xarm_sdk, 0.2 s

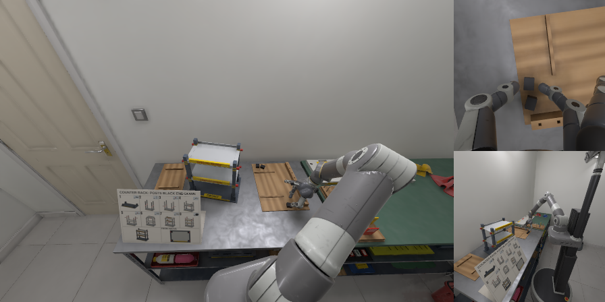R 458 -372 77, 11 29 -95, 93 -37 -1, 36, tips 0 -31 176, 30 125 157, 0 29 178, -30 125 157. Base. Camera 23 136 905, 75 -17 -64, -22 -97 0
arm.set_servo_cartesian([457.9, -372.4, 77.4, -179.6, -18.2, 68.5])
arm.set_gripper_position(204)
arm.move_thumb(0.0, -31.2, 175.6)
arm.move_index(30.3, 124.7, 156.9)
arm.move_middle(0.0, 28.6, 178.1)
arm.move_ring(-30.3, 124.9, 156.9)
base.move(0.0, 0.0, 0.0)

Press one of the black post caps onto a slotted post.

arm.set_servo_cartesian([456.7, -375.7, 70.0, -179.9, -17.7, 68.5])
arm.set_gripper_position(202)
arm.move_thumb(0.0, -31.0, 175.4)
arm.move_index(30.3, 124.7, 157.0)
arm.move_middle(0.0, 28.8, 178.3)
arm.move_ring(-30.3, 124.9, 157.0)
